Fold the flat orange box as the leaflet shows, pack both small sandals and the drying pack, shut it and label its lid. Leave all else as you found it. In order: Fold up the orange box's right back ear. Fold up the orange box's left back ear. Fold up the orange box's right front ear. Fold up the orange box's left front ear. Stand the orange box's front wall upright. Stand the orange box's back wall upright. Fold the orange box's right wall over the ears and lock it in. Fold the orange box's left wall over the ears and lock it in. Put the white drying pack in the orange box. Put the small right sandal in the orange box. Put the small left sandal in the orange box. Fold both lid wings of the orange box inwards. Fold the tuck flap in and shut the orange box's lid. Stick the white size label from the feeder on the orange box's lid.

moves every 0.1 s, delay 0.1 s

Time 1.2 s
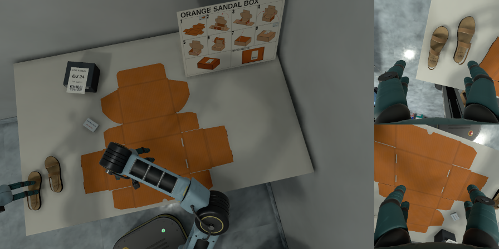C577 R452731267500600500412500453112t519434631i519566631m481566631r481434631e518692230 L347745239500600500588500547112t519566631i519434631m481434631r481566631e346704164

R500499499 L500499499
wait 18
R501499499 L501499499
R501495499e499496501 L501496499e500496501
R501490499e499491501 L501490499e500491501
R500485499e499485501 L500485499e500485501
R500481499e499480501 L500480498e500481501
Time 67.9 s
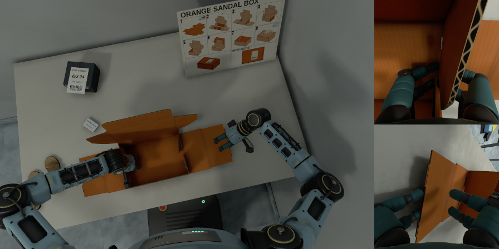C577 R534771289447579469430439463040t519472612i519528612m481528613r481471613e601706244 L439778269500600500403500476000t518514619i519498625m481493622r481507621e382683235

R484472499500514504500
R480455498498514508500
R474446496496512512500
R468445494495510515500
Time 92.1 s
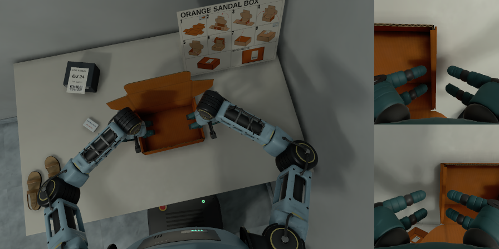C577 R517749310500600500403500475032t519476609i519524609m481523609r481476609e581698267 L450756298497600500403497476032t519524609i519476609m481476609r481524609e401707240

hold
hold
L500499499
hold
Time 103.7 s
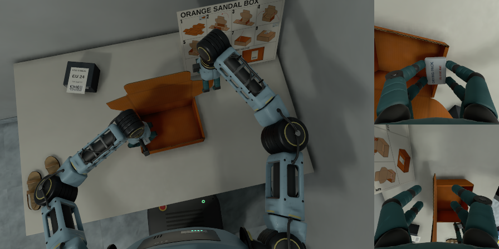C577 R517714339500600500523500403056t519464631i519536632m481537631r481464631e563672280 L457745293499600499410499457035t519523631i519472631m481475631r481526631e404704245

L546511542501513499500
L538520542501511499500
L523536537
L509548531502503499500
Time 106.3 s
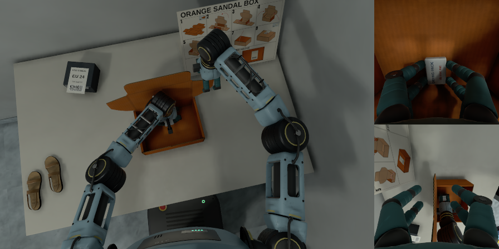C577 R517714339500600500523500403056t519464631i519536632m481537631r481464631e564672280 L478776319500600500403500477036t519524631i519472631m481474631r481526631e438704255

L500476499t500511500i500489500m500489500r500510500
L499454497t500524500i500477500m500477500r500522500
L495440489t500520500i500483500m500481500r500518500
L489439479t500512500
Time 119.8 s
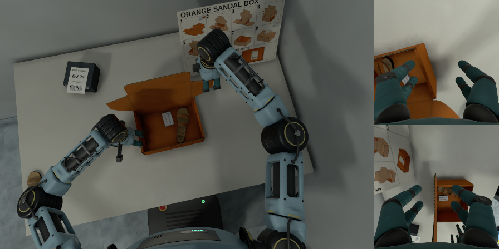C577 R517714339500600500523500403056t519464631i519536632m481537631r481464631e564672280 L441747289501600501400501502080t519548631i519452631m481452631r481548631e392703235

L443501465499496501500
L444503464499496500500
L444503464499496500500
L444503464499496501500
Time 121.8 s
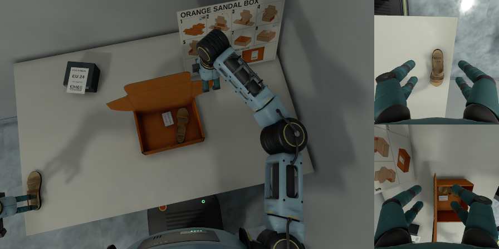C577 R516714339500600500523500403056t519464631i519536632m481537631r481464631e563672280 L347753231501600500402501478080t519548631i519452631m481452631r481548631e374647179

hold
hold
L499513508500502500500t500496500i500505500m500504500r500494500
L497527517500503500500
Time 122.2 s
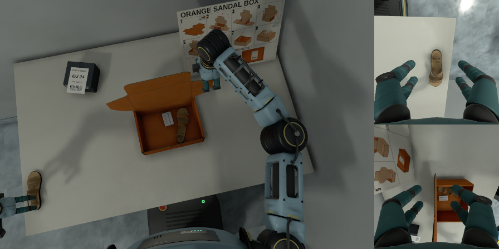C577 R517714339500600500523500403056t519464631i519536632m481537631r481464631e563672280 L347753231500600500402500478080t519548631i519452631m481452631r481548631e374647179

L497538522500504500500t500496500i500505500m500504500
L497541520500503501500t500496500i500505500m500504500r500494500
L499538513500502501500t500496500i500505500m500504500r500494500
L500533506t500495500i500505500m500504500r500494500
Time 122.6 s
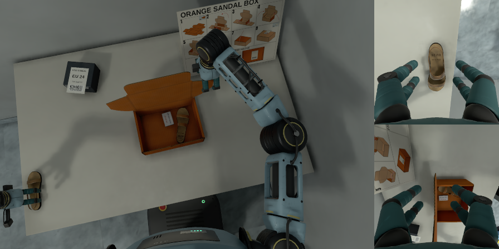C577 R516714339500600500523500403056t519464631i519536632m481537631r481464631e563672280 L345766238500600500402500482069t519543631i519458631m481457631r481541631e370658185

L501526502t500495500i500505500m500504500r500495500
L501520500t500495500i500505500m500505500r500495500
L501512499t500495500i500505500r500495500
L501505499t500495500i500505500m500505500r500495500
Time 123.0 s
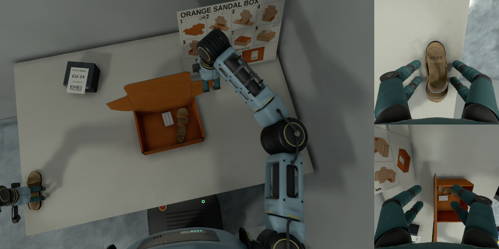C577 R517714339500600500523500403056t519464631i519536632m481537631r481464631e563672280 L345775239500600500402500483059t519538631i519463631m481461631r481536631e369666189

Lt500495500i500505500m500505500r500495500
Lt500495500i500505500m500505500r500495500
Lt500495500i500505500m500505500r500495500
Lt500495500i500505500m500505500r500495500
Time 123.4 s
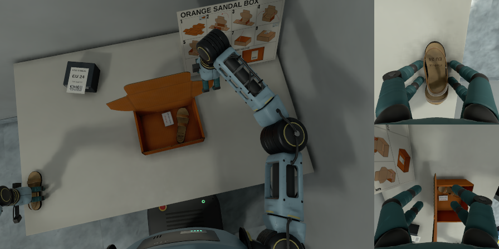C577 R517714339500600500523500403056t519464631i519536632m481537631r481464631e563672280 L345776239500600500402500483046t519531631i519469631m481467631r481530631e369667190

Lt500495500i500505500m500505500r500495500
Lt500495500i500501500m500506500r500501500
Lt500494500i500499500m500500499r500501500
Lt500494500i500499500
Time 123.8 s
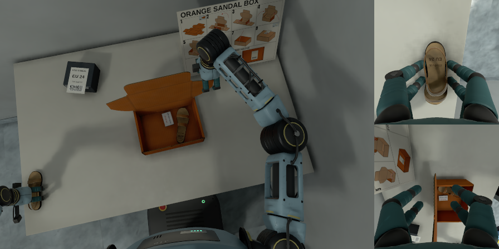C577 R517714339500600500523500403056t519464631i519536632m481537631r481464631e563672280 L345776239500600500402500483037t519525631i519471631m481470632r481529631e369667190

Lt500499500i500501500m500502500r500499500
Lt500497499i500509499m500510499r500493499
Lt500493497i500516496m500516497r500486497
Lt500489496i500519494m500518495r500482495
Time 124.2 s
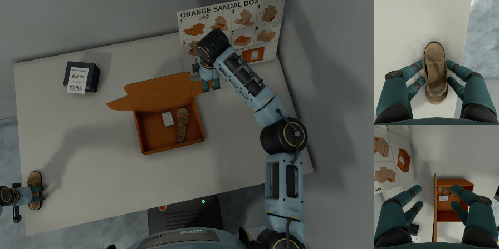C577 R516714339500600500523500403056t519464631i519536632m481537631r481464631e563672280 L345776239500600500402500483034t519523631i519472631m481471631r481529631e369667190

Li500517495
hold
Li500515496m500515496
Lr500485496
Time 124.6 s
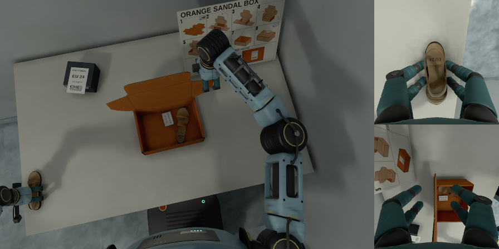C577 R516714339500600500523500403056t519464631i519536632m481537631r481464631e563672280 L345776239500600500402500483030t519521630i519475631m481474631r481526630e369667190

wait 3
L501496499
L501483499
L501467499
L501456499
L502452499
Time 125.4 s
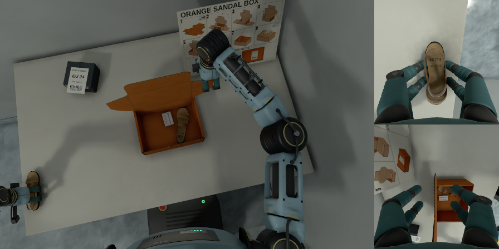C577 R516714339500600500523500403056t519464631i519536632m481537631r481464631e563672280 L345771239500600500402500483030t519521630i519475631m481474631r481526630e369663188

L502452499
L501455500
L501469499
hold
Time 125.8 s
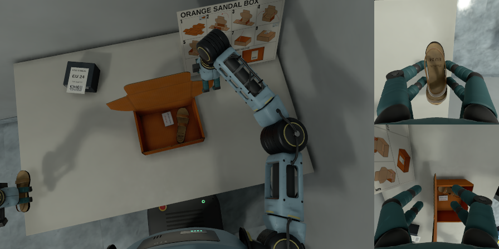C577 R517714339500600500523500403056t519464631i519536632m481537631r481464631e563672280 L345757239499600500402499483030t519521630i519475631m481474631r481526630e371653183

hold
hold
hold
hold
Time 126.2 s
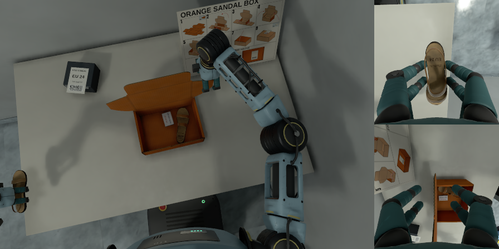C577 R516714339500600500523500403056t519464631i519536632m481537631r481464631e563672280 L345751239500600500402500483030t519521630i519475631m481474631r481526630e372651182

L522497509500499500500
L542496519500496500500
L557496526500495500500
L561496527501494500500
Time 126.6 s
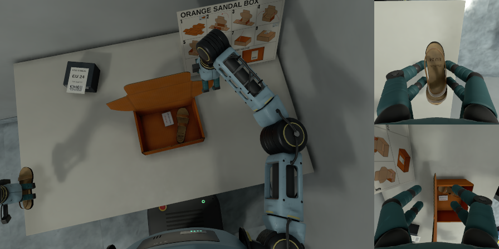C577 R516714339500600500523500403056t519464631i519536632m481537631r481464631e563672280 L354751243500600499402500480030t519521630i519475631m481474631r481526630e372651183

L561496527501494500500
L561496526501494499500
L561496526500494499500
L560496527500494499500
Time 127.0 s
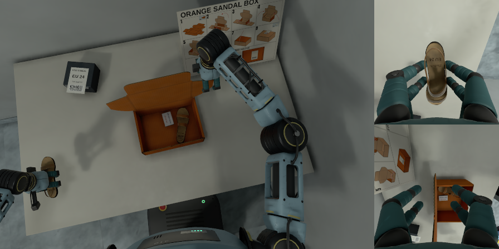C577 R517714339500600500523500403056t519464631i519536632m481537631r481464631e563672280 L375749253499600500404499473030t519521630i519475631m481474631r481526630e371655186

L560496527500495500500
L560496527501495500500
L561495527501494499500
L561495527501494499500e507555538
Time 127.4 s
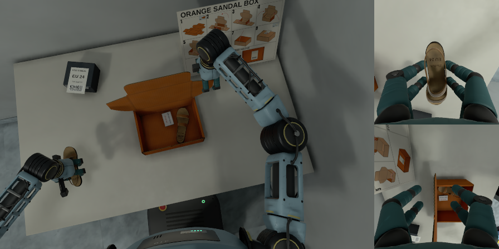C577 R516714339500600500523500403056t519464631i519536632m481537631r481464631e563672280 L396748263499600500406499467030t519521630i519475631m481474631r481526630e368669194

L561496527500494499500e514555544
L561496527500495500500e520551548
L561496527500494500500
L561496526501494500500
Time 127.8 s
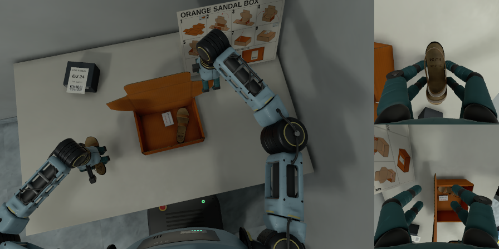C577 R516714339500600500523500403056t519464631i519536632m481537631r481464631e563672280 L418747273500600499409500459030t519521630i519475631m481474631r481526630e372688209

L561496526501494500500
L561496526501495500500
L561496527501495500500
L561497527501495499500t500492498
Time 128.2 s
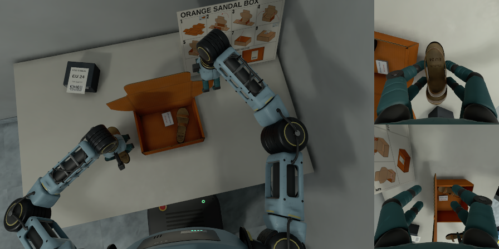C577 R517714339500600500523500403056t519464631i519536632m481537631r481464631e563672280 L439746283499600500412499453030t519521630i519475631m481474631r481526630e385701227

L559498529501494499500
L557501531501494499500
L553509532501495500500
L548520530501495500500
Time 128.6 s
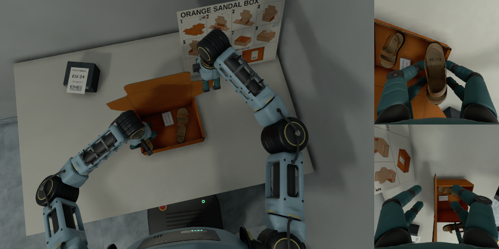C577 R517714339500600500523500403056t519464631i519536632m481537631r481464631e563672280 L460746294500600499416499446030t519521630i519475631m481474631r481526630e402706242

L533537521
L517551511
L504557503
L499554499501500499500
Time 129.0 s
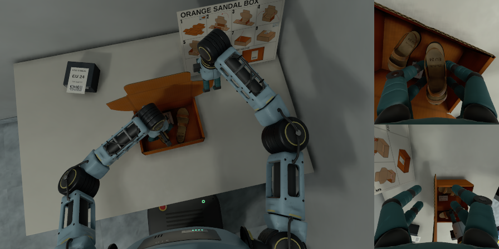C577 R517714339500600500523500403056t519464631i519536632m481537631r481464631e564672280 L471759301499600499418499443030t519521630i519475631m481474631r481526630e416708249

L498544499
L498533499
L498519499
hold
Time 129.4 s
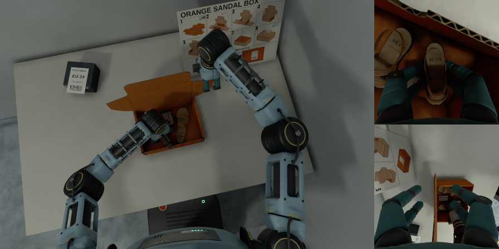C577 R517714339500600500523500403056t519464631i519536632m481537631r481464631e564672280 L471774302499600500418499443030t519521630i519475631m481474631r481526630e419713246

hold
hold
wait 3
L498500499
hold
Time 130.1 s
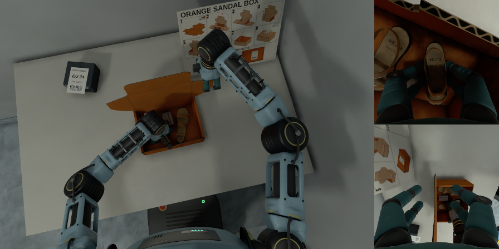C577 R517714339500600500523500403056t519464631i519536632m481537631r481464631e564672280 L471775302500600500418500443030t519521630i519475631m481474631r481526630e419713245

L499499499
hold
L500499499
hold
Lt500496499i500507498m500508498r500492498
L500500499t500501500i500500499m500499500r500501500
Lt500502500i500498500m500498500r500502500
L500500499t500504500i500496500m500496500r500504500
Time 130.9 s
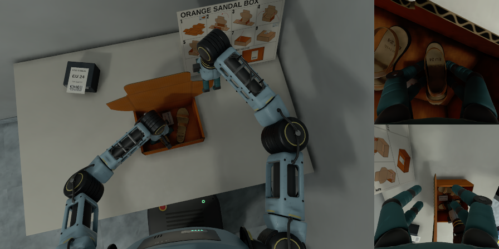C577 R517714339500600500523500403056t519464631i519536632m481537631r481464631e564672280 L471776302500600500418500443031t519521630i519474631m481473631r481527630e419713245

L500488499t500513500i500490500m500490500r500510500
L500466499t500515500i500489500m500488500r500512500
L496446498500502499500t500510500i500493500m500493500r500507500e485484508
L489438496501506497500m500499500r500501500
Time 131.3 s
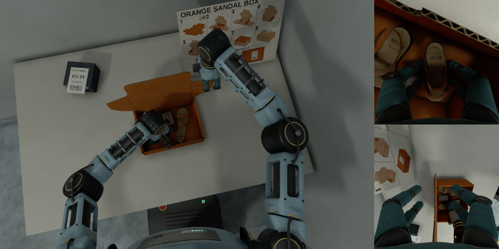C577 R517714339500600500523500403056t519464631i519536632m481537631r481464631e564672280 L471771301500600500418500443050t519532631i519466631m481465631r481535631e418712246

L476442491502515494500
L461451487504527489500
L449460483507536486500
L443466481509541484500
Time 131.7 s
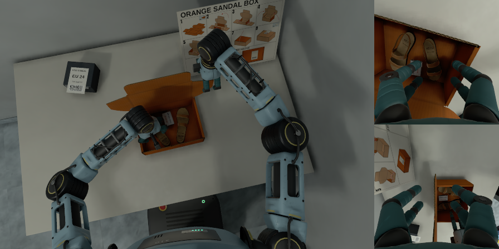C577 R517714339500600500523500403056t519464631i519536632m481537631r481464631e564672280 L464751299507600503410508458057t519536631i519464631m481464631r481537631e406707244

L441468481512541484500
L441469481514541485500
L442469481517540486500
L442469481519539486500
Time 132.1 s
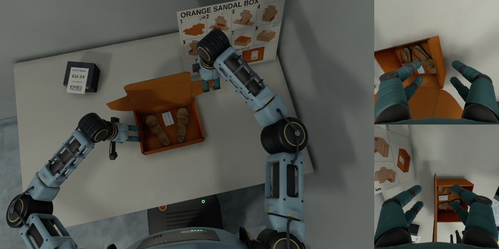C577 R517714339500600500523500403056t519464631i519536632m481537631r481464631e563672280 L444740293529595508404528508057t519536631i519464631m481464631r481536631e384699227

L444470488522539486500
L448471500526540486500
L458475520530540486500
L471481541532537487500
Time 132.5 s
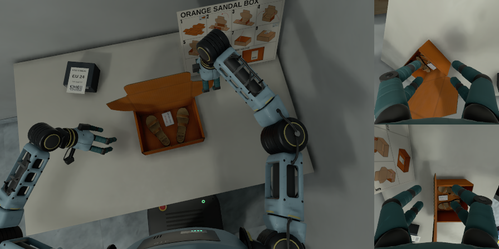C577 R517714339500600500523500403056t519464631i519536632m481537631r481464631e563672280 L424729289550586512427534559057t519536631i519464631m481464631r481536631e373688210

L485487556532534488500
L495493562533531489500
L508502553527524491500
L522515535517513495500
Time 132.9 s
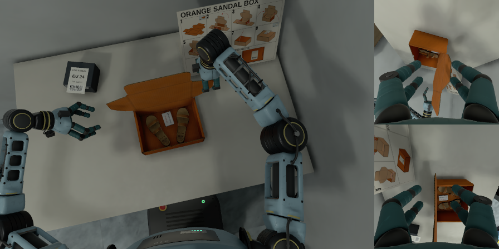C577 R516714339500600500523500403056t519464631i519536632m481537631r481464631e563672280 L416723306570570516465513593057t519536631i519464631m481464631r481536631e379695221

L526519518
L518513506
L508505501501500501500
hold
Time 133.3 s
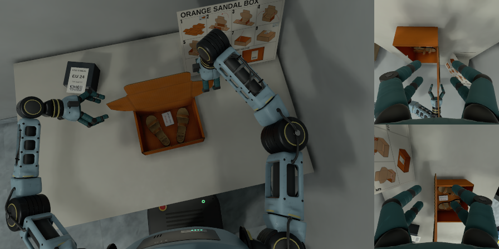C577 R517714339500600500523500403056t519464631i519536632m481537631r481464631e564672280 L423728316575564518477500597057t519536631i519464631m481464631r481536631e386700230

hold
hold
hold
hold
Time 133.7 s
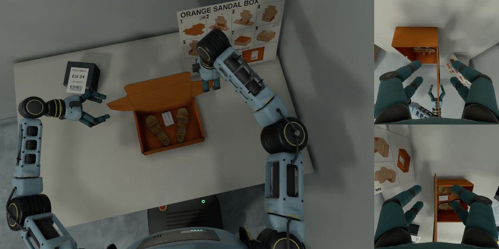C577 R517714339500600500523500403056t519464631i519536632m481537631r481464631e563672280 L423728316575564518477500597057t519536631i519464631m481464631r481536631e386700230

L502499499
hold
L502499499
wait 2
R500513498t500505500i500495500m500495500r500505500 L510506501t500495500i500505500m500505500r500495500
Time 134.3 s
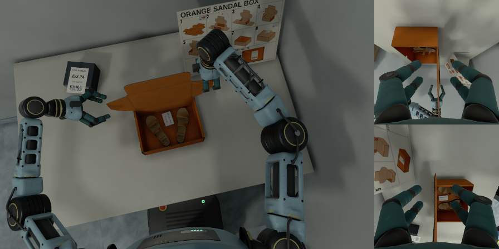C577 R517714339500600500523500403056t519464631i519536632m481537631r481464631e564672280 L424728316575564518477500597057t519536631i519464631m481464631r481536631e386700230

R500525497 L517512503
R501530498t500505500i500495500m500495500r500505500 L520515504m500505500
R502524498t500505500i500495500m500495500r500505500 L518513504t500495500i500505500m500505500r500495500
R501515499t500505500i500494500m500495500r500505500 L513509502t500495500i500505500m500505500r500495500e504501504
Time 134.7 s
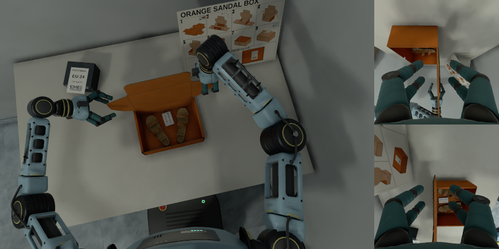C577 R516722339500600500523500403046t519469631i519532632m481532631r481468631e564676279 L429732318575564518477500597048t519532631i519468631m481468631r481532631e388702231

R501510498t500505500i500494500m500495500r500505500 L509506500m500505500
R500505498t500505500i500494500m500494500r500506500 L505503499t500496500i500504500m500505500r500495500
R501503498t500505500i500494500m500494500r500506500 L503502499t500496500i500504500m500505500r500496500
R501502499t500505500i500494500m500494500r500506500 Lt500496500i500504500m500505500r500495500
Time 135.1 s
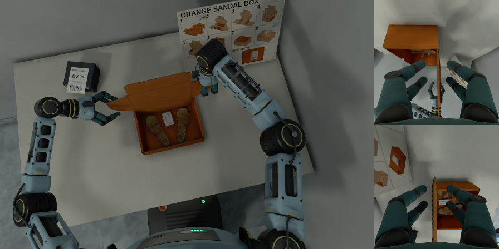C577 R516726339500600500523500403036t519474631i519526632m481527631r481473631e564678279 L431735318575564518477500597039t519527631i519472631m481473631r481528631e389702231

Rt500505500i500494500m500494500r500506500 Lt500496500i500504500m500505500r500496500
Rt500505500i500494500m500494500r500506500 Lt500496500i500504500m500505500r500496500
Rt500505500i500494500m500494500r500506500 Lt500496500i500504500m500505500r500496500
Rt500505500i500494500m500494500r500506500 Lt500496500i500504500m500505500r500496500
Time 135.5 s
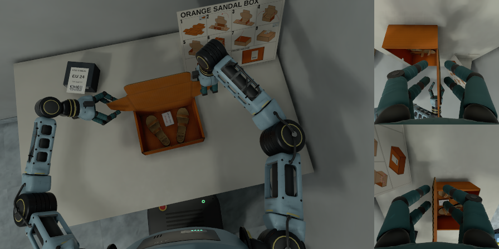C577 R516726339500600500523500403021t519481631i519519632m481520631r481481631e564678279 L432735318575564518477500597028t519521631i519477631m481479631r481522631e389702232

Rt500505500i500494500m500494500r500506500 Lt500496500i500504500m500505500r500496500
Rt500505500i500494500m500494500r500506500 Lt500496500i500504500m500504500r500496500
R501499498500501500500t500505500i500494500m500494500r500506500 L501499498500499500500t500496500i500504500m500504500r500496500
R501499494501508500500t500505500i500494500m500494500r500506500 L502500494501492501500t500496500i500498500m500504500r500496500
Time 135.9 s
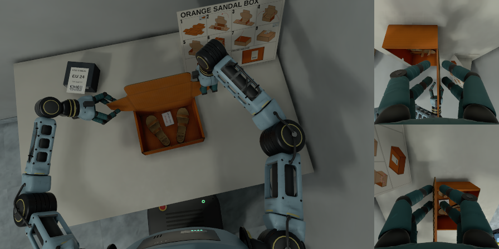C577 R516726339500600500523500403009t519487631i519512632m481513631r481487631e564678279 L432735318575564518477500597019t519517631i519481631m481485631r481518631e389702231

R502499490502516500500t500505500i500494500m500494500r500506500 L504500488501485501500t500496500m500504500r500496500
R502499487502521501500t500506500i500495500m500494500r500506500 L506499484502479500500t500496500m500504500r500496500
R502499486502522501500t500506497i500491496m500491496r500509496e513501497 L507499483502478500500t500496500m500504500r500499500
R502500486502522502500t500518490i500474483m500473483r500526484e512501498 L508499483502478499500t500501500m500504500r500502500
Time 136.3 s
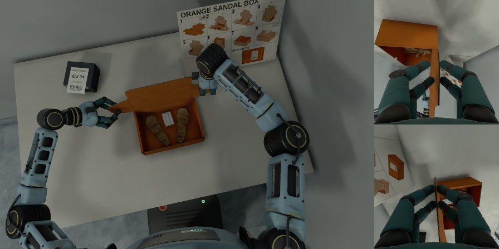C577 R517726336500600502505502400000t519491632i519507632m481509632r481493632e567679278 L433735315569565532459498591017t519513631i519479631m481489631r481514631e384703223

R501500487502523501500t500528480i500461467m500459466r500538468e510503497 L509500485502478499500m500504500
R500500487501523502500t500531477i500459462m500456459r500540463 L510500485503477499500m500505500
R499500487501523502500t500530478i500460463m500457460r500539464 L511501485503478499500t500499500m500501500r500499500
R498500487501523502500 L512501486502478499500t500486494i500519493m500517490r500481492
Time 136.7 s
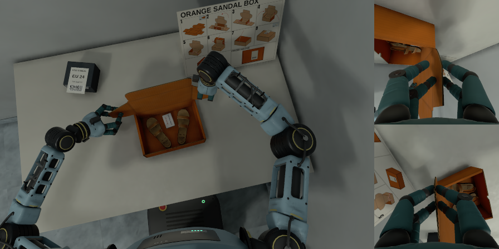C577 R517727332499600504477504403000t519492630i519504630m481507631r481495630e572680277 L435736311557563552435495576020t519515631i519479631m481493631r481516631e378701211

R498500487502523502500 L514501487502478499500t500473486i500536481m500532477r500465479
R497501488502523502500t500529479m500458461 L515501488502478498500t500467479i500543470m500540464r500459467
R496501488502523502500 L514501489503477498500t499474483i500529478m500541462r500464471e512524488
R495501489502523502500 L514502491503477498500i500526480e520534489
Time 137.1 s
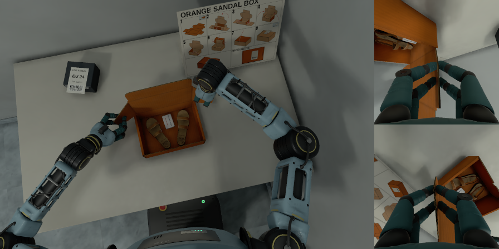C577 R516727328499600507454505411000t518492630i519504630m481507631r481495630e575682275 L439736307544561566419494559000t519508628i519495625m481495630r481507628e377700204

R494501489502522503500 L514502492503477498500t499476485e527540490
R494501489502522503500 L514502493502476498500
R493501490502522504500 L515502494502476498500i500527480r500464470
R493501490501523503500 L515502496502476498500
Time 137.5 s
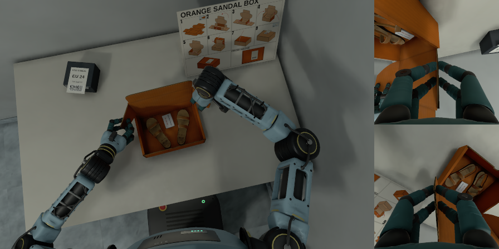C577 R514727324499600509431506428000t518492630i519504630m481507631r481495630e576684275 L443737304525558577406495534000t519507628i519495625m481495630r481507628e384712200

R492501491502523504500 L515502496503477498500
R492501491502522504500 L516502497503477498500
R491501492502522504500t500529480i500461465 L516502498503477498500
R491501493501522504500 L516502499503477497500
